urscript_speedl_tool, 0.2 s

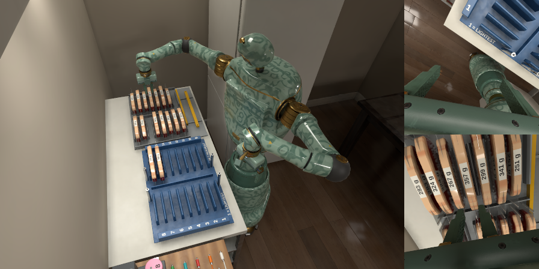R -324 971 1288, 1 100 0, 97 -1 26, 26. L 184 886 639, 0 100 0, -58 0 82, 110. Base. Camera 1131, 0 72 69, 100 0 0

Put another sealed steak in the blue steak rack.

speedl(in_tool([0.183, 0.005, 0.071, 0.00, 0.00, 0.00]), a=5) # right
rq_move(195) # right
speedl(in_tool([0.000, 0.000, 0.000, 0.00, 0.00, 0.00]), a=5) # left
rq_move(0) # left
set_base([0.000, 0.000, 0.00])
